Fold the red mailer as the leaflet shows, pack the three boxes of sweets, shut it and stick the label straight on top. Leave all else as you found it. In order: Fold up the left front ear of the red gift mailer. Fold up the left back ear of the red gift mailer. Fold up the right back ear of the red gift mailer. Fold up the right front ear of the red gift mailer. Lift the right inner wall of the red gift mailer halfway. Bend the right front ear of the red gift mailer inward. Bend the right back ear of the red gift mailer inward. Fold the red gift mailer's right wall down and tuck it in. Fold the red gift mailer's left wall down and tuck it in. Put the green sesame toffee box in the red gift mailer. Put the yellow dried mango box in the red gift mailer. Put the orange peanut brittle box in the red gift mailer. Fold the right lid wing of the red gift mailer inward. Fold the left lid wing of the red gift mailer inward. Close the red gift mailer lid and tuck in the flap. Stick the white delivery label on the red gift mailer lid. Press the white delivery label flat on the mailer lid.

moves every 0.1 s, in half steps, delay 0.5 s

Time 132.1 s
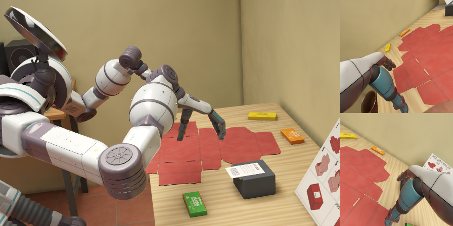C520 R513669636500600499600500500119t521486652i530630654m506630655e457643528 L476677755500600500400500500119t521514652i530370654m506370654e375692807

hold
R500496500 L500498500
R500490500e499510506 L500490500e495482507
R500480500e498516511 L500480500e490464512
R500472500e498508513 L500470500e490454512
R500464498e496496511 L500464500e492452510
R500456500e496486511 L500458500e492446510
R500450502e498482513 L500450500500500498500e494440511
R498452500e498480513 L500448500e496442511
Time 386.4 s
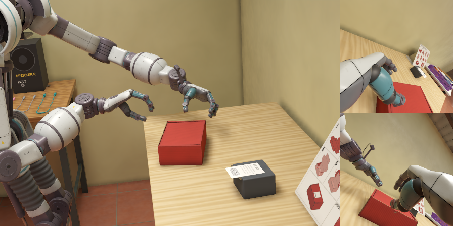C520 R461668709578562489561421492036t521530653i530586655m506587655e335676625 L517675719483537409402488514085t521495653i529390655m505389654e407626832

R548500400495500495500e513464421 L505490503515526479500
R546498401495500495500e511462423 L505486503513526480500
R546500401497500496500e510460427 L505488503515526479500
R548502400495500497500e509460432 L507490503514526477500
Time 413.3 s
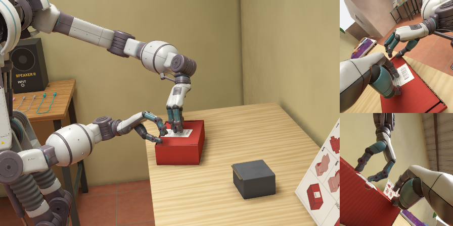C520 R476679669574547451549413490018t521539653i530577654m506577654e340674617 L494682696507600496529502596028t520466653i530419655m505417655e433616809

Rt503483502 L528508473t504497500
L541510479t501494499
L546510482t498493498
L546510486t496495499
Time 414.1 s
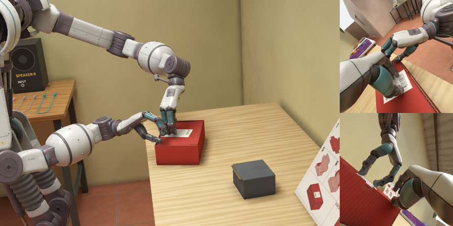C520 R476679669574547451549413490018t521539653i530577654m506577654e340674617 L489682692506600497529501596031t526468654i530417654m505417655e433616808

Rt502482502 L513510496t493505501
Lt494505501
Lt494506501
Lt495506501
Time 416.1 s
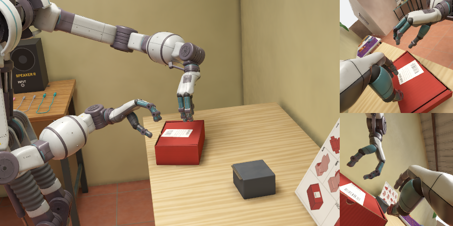C520 R468664671574547452549413490060t524509654i530589654m506590654e336674615 L506670702507600496524502597057t520483654i530406655m505406655e436609809

L500504498502500502500
L499504496
hold
hold
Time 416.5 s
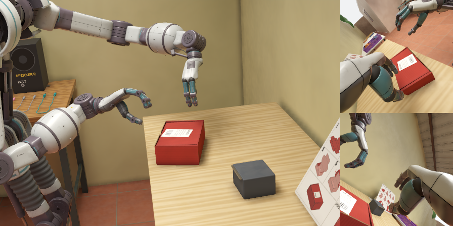C520 R461654672574547452549413490057t522519653i530596654m506596654e333674615 L512662724507600497516502599060t521482654i530402655m505402655e431605822

hold
hold
hold
R498504498 L500504498
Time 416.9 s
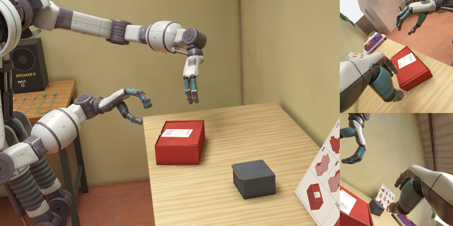C520 R461655672574547451549413490056t522519653i530596654m506596654e333674615 L513661726507600497516502599060t521482654i530402655m505402655e430604823

hold
R498502500 L500504500
hold
hold
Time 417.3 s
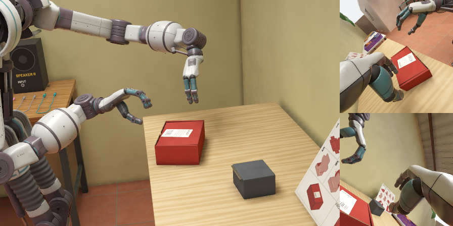C520 R461655672574547451549413491056t522519653i530596654m506596654e333674615 L513661727507600497516502599060t521482654i530402655m505402655e430604823

hold
hold
hold
hold
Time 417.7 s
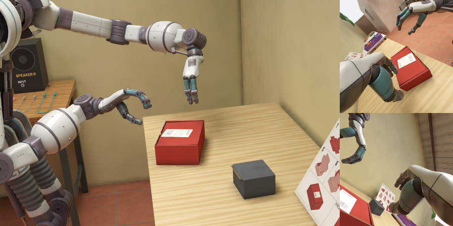C520 R461655672574547451549413490056t522519653i530596654m506596654e332674615 L513662726507600497516502599060t521482654i530402655m505402655e430604823

hold
hold
hold
hold
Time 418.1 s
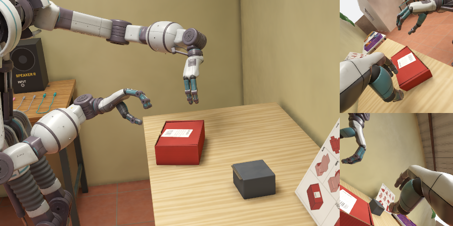C520 R460655672574547451549413490056t522519653i530596654m506596654e332674615 L513662726507600497516502599060t521482654i530402655m505402655e430604823

hold
hold
hold
hold
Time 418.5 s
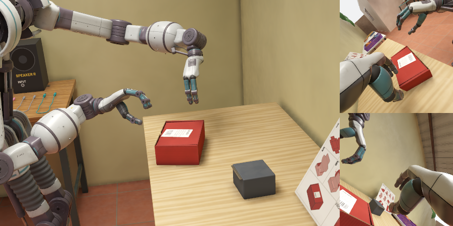C520 R460655672574547451549413490056t522519653i530596654m506596654e332674615 L513662726507600497516502599060t521482654i530402655m505402655e430604823

done
